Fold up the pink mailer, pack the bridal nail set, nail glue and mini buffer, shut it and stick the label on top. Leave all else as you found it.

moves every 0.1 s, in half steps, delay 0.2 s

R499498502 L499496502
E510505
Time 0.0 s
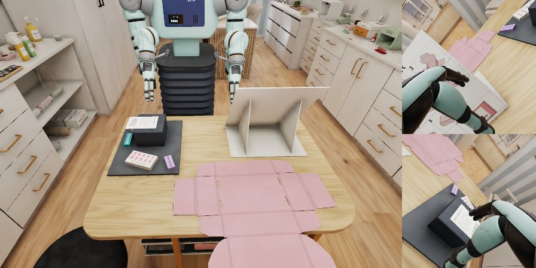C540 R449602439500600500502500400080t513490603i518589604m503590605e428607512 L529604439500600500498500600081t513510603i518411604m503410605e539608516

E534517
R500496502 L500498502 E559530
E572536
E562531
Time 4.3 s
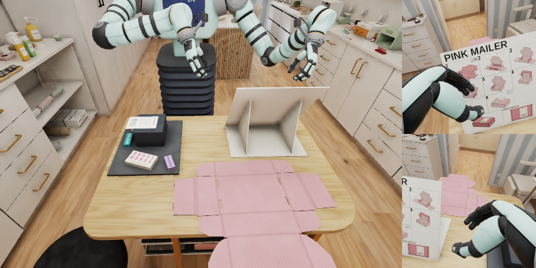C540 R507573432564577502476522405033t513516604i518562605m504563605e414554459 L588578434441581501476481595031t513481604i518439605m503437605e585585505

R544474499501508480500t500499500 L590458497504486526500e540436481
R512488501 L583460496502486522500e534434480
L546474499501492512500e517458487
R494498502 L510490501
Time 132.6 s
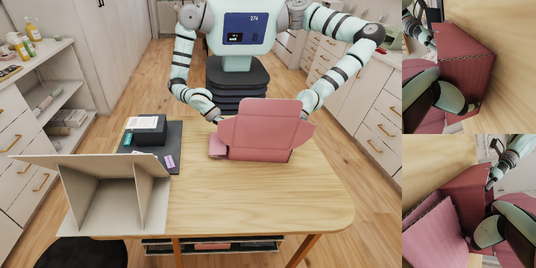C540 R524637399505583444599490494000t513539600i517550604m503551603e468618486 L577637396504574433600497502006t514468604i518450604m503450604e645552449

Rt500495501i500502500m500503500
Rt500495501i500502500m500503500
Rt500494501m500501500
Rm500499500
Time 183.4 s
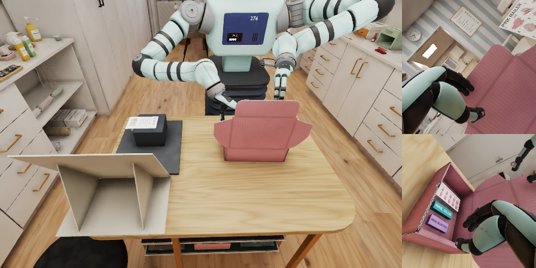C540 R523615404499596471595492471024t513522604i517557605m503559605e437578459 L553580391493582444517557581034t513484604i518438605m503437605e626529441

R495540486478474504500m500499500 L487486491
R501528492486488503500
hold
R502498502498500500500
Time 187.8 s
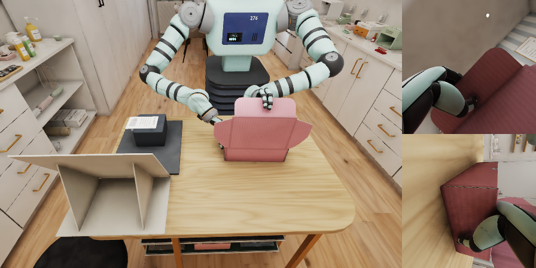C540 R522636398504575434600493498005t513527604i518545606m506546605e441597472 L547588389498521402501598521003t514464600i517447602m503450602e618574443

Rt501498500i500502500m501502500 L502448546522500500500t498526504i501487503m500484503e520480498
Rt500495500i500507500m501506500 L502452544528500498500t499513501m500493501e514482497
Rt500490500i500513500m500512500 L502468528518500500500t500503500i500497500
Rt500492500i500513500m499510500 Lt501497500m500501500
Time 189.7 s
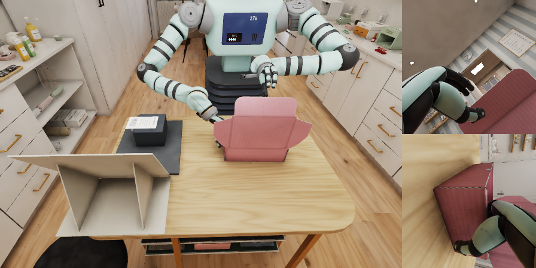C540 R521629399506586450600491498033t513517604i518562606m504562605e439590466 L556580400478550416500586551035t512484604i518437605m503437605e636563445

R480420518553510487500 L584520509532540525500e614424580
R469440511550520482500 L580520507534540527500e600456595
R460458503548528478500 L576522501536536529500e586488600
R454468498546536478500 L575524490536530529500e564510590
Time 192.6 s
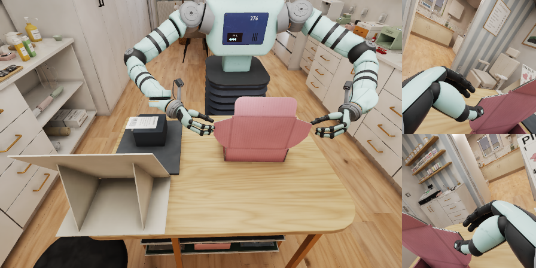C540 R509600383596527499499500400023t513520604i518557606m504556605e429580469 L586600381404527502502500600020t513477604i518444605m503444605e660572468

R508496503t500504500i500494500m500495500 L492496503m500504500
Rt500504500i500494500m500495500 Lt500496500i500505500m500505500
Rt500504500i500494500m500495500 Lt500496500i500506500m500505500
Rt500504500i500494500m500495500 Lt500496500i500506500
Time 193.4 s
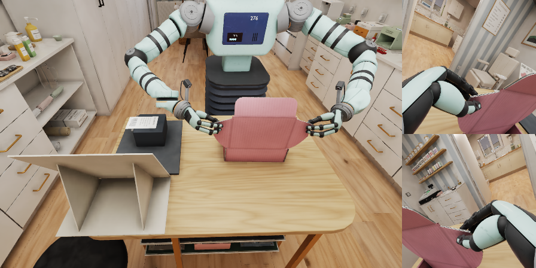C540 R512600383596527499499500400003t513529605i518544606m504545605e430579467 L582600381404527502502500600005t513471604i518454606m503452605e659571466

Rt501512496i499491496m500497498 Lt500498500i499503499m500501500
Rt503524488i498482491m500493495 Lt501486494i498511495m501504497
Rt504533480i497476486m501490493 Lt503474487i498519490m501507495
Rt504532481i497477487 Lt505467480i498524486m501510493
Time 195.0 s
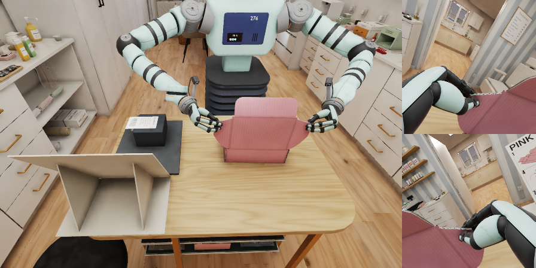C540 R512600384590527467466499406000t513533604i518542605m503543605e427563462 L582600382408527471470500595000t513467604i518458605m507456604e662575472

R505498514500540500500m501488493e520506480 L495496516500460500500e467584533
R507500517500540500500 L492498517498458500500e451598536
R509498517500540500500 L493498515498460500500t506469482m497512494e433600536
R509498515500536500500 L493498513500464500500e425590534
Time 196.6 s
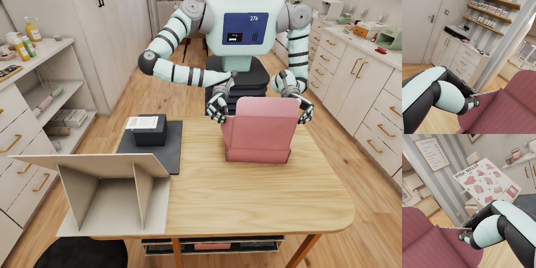C540 R517600392544527414411500455000t513533603i518542605m505543605e449575448 L578600391454528416412500548000t513466604i518458606m505457604e619619492

R523494510498506500500t504521490i497482491m499491494 L477496508498496500500t504478489i498517491m499507496
R525496508500504500500t503518492i498484492m499491495 L475496508500498500500t503481491i498515493m499505497
R526496504t503516494i498485493m499492496 L473496506t503482492i498514494m500503499
R526496502500498500500t502515494i498486494m500494497 L474496504t502483493i499513495m500501500
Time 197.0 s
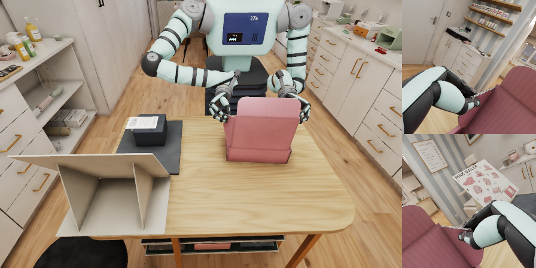C540 R520600393541527413409500458000t514533604i518542606m504543604e454576446 L575600392457528414411500545000t514468604i518457606m504457604e614620493

R524498504498494500500i499487494m500496498 L476498504498504502500t502484494i498513495e499498494
R517506516494494497500t501515494 L480506518494504505500t500486494i497512495
R513516531488496495500t501513495i500485494e508518505 L485516533487502507500t497486494i495512495
R508526541485496493500t501512496 L491522539485502507500t499486494i500515494m500506497
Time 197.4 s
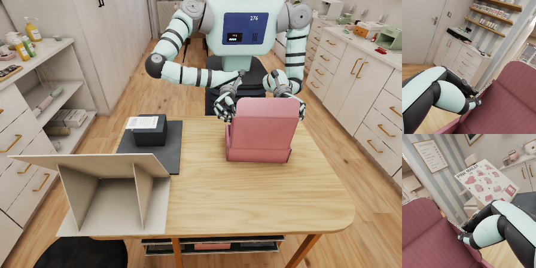C540 R524601396542524412410500457000t514532604i514544606m503544605e456578446 L572601395457524413410500544003t515469604i517454607m503453606e613621494

R506532541485494493500 L493528540485500507500t500486495
R503538538490494495500t500512496 L493536538490500505500i498515494
R503542536496496496500 L491540537494500503500i496513495m500503498e511504537
R501546532500496498500 L493544532498500502500m501502499e507502533
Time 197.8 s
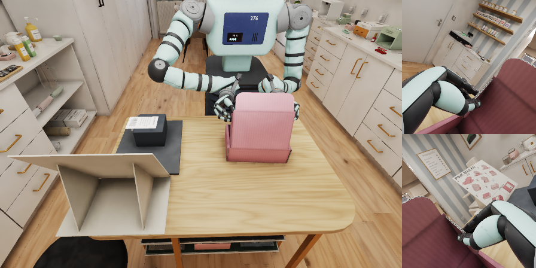C540 R524607403544514411410499456001t514531604i514544606m503545605e457585449 L572607403458515410409500542002t515469604i522454607m503455605e614623505

R500548526 L496546526500500500500i497514495e491504539
R500548520500496500500 L496546520500500500500e472506548
R499544516500496500500i502487495 L497542514500500500500e460506547
R497528510 L497526508500500500500e471502532
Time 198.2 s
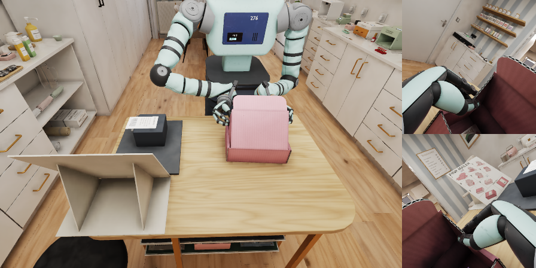C540 R524617409545513412411500454001t513529605i514542605m503544605e457591453 L572617409461514409408500540001t513468604i518454607m504455605e612624514

R498510504t501515495i502488495m500496498 L498510504e487500511
Lt503488496i500514495
hold
R502500502
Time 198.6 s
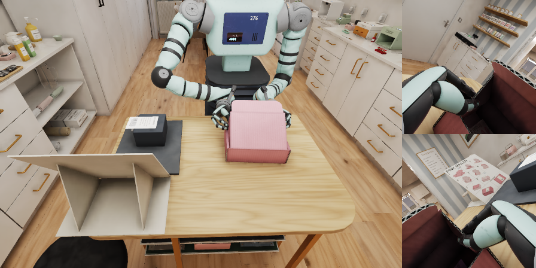C540 R523621410545513412411500454001t512529605i515541605m503543605e458592454 L573621410462514409408500539000t513468604i518455606m504456605e608624519

Li497511496
Rt501512496i502492497m501498499
Rt500504499i501498499m500499500
R502496502t500499500i499501500m500501500 Lt501489496
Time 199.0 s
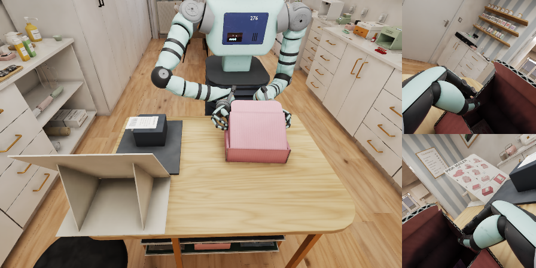C540 R523621410545513412411500454001t512528605i515541605m503543605e458592454 L573621410462514409408500539000t514468604i519456606m504456604e608624519

Rt500499500i499501500m499502500
R502496502t500499500i499502501m500503500
R502496502t500499500i499503501m500503500 Lm500500501
R502494502500498500500t500496499i499509500m500508500
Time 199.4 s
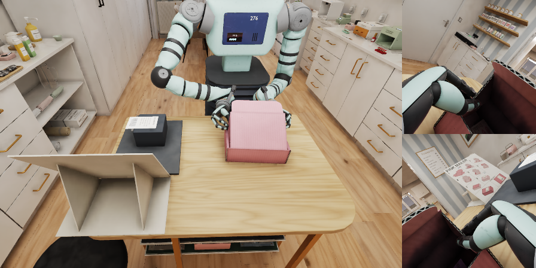C540 R523621410546513412411500454005t512525605i515542605m503545605e457592454 L573621409462514409408500539000t513468604i518455606m504456604e608624519

R502494504t501490499i500518499m500513500
R501496508i501522498m500514501
R501496530t501494500i502520496 Lm500501499
R498494546498496500500t500502500i504506499m501502500e490514517
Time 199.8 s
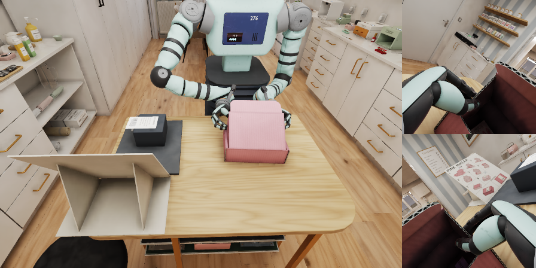C540 R523620411546513412412500453025t513518604i514557605m503556605e457592455 L572621409461514409408500539000t513468604i518457606m504456606e608624519

R471492528492482495500t500498500i503501501m501505500e462466493
R442494495491466491500t500492500i502503502m500509500
R431496460499460488500t500485500i500510501m500515500
R433496438509460487500t500482500i500515501m500518500
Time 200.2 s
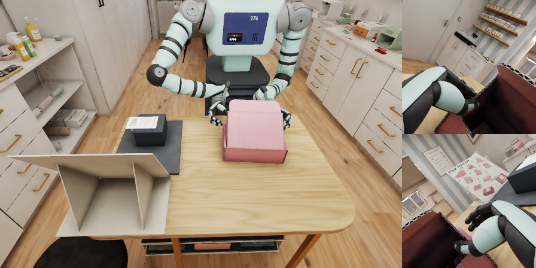C540 R517619416559508419419500441036t513516604i518566605m504563605e449585454 L572621409461514409408500539000t513468604i518457606m504456605e608624518

R447492437519460490500t500482500i500514501m500518500
R462486447525458492500
R478480458531456495500i500506500
R489476467534456497500
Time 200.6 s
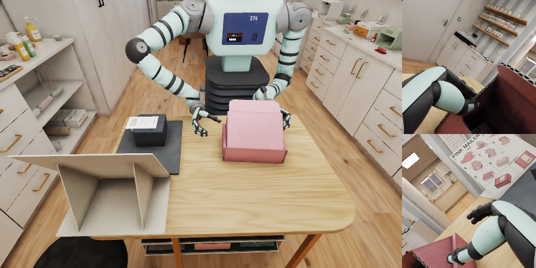C540 R506618403582510443442515420075t513495605i518583606m503583606e437559451 L572621409461514409408500540000t513468604i518457606m504456605e608624519

R499478468538456497500
R507482464538456499500e500440500
R513488463536460501500e509466493
R517494463532468503500e517486485
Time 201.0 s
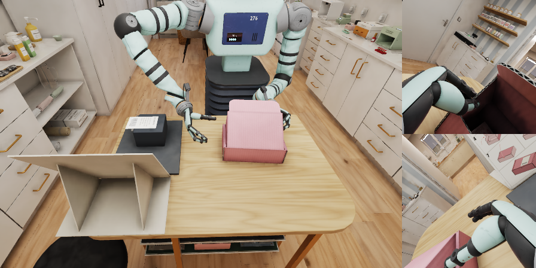C540 R506615396596518477471540413080t513493604i518586605m503585605e434543453 L572621409461514409408500540000t513468604i518457606m504456605e608624519

R521500462532472503500e550478460
R534504459534472503500
R549506464532476505500
R564502475524482506500
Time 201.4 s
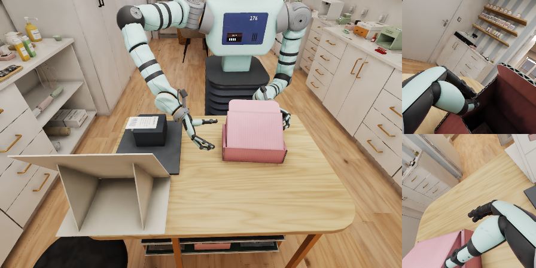C540 R510616388598521505491561421080t513493604i518586605m503585605e445537444 L572621410461514409408500539000t513468604i518457606m504456605e608625519

R577502487514490503500
R587500495
R574500498 L500498502
R540500501
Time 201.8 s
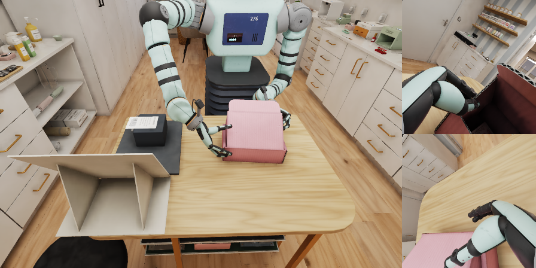C540 R527617384596522517497570428080t513493604i518586605m503585605e463535436 L572621409461514409408500540000t513469604i518457606m504456605e608625519

hold
hold
hold
hold
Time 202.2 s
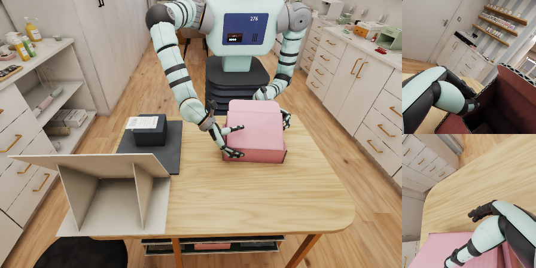C540 R532617384596522516496569428080t513493604i518586605m503585605e466536435 L572621409461514409408500540000t513469604i518457606m504456605e608625519

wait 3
R505504512498500500500
R512510523494500499500 Lt501492498i500506498
R510512523490502501500 Lt500497499i500502499
R506508519488502501500 L500496502t500501500i500499500m500499500
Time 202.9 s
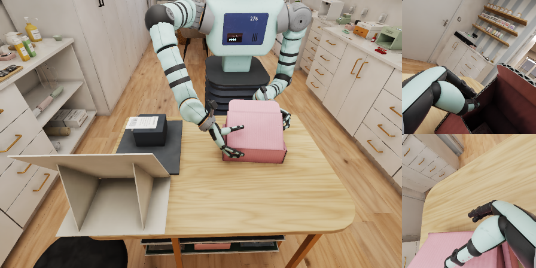C540 R532619385596522516496569427080t513493604i518586605m503585605e463538435 L572621409461514409408500540000t513469604i518457606m504456605e608625519

R503502512492500501500 Lt500501500m500498500
L500494502t500501500i500498501m500497500
R500498502498500500500 Lt500502500i500495501m500497500
L502496502t500505499i500492500m500494500
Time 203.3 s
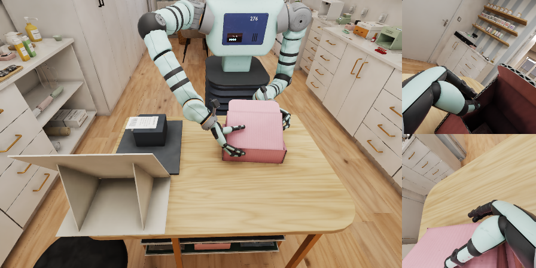C540 R534620388596524514495564423080t513493604i518586605m503585605e458542437 L572621409461514409408500540003t513471605i518457606m504455605e608625519

L502494504t500512499i500482499m500489500
L501494510t500512500m500487501
R502498504498500500500 L501494532t500507500i500488499
R501498506496500500500 L506494549502504500500t500498500i500499500m500498500
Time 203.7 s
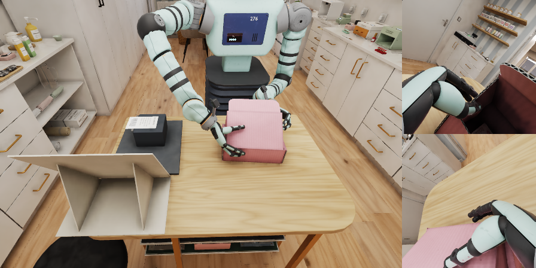C540 R533621388596524514495563423080t513493604i518586605m503585605e458543437 L572620410461514409408500540019t513478604i518447606m504447605e608624519

R501498506494500499500 L515492535510522495500t500501500i500498500m500497500
R502498504494500501500t498501500 L521490512519540492500t500501500i500499500
R502498502494500501500t497501500 L524490498521550490500
R502500502494500499500t496501500 L525488492523556488500m500499500
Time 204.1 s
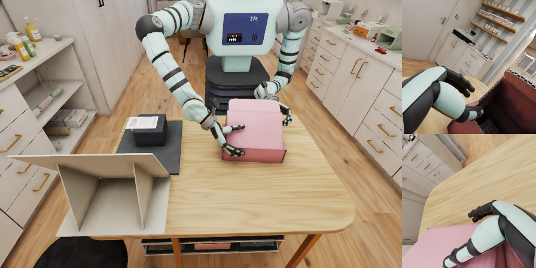C540 R533621389596524513495561421080t515493604i518586605m503585605e455545438 L574620417451521415413500550029t513481604i518440605m504440605e619623525

R502500504494500499500 L525488490523558488500
R501500506494500501500t495502500e483524511 L523488492523556488500e653396405
R500500504494500499500t494503500e483524511 L521484494525556484500
R498500504494500499500 L519480494526556482500
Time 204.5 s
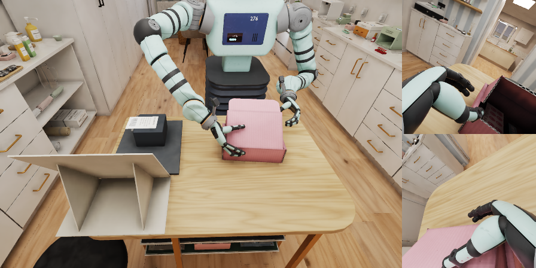C540 R534621389596525512495558418080t515491604i518586605m503585605e452549440 L578619416424538447441495581032t512483604i518439605m504438605e651608509

Rt493503501 L516472495524552478500
L512460499522550474500
Rt493504500 L506446503521548470500
Rt493504500 L499434508517546463500
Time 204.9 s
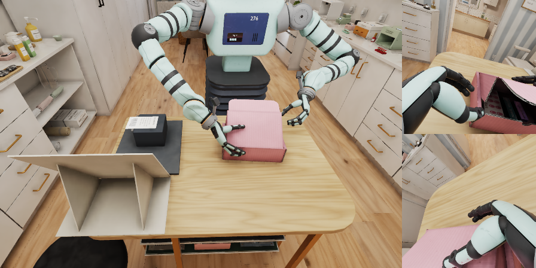C540 R534621389596526511495556417080t515492604i518586605m503585605e450551441 L581615417418556488476485596032t512483604i518438605m504438605e670574487

Rt492504500 L485432515513546461500
L470434523512548459500
L449440534510548459500
L428448540504546458500
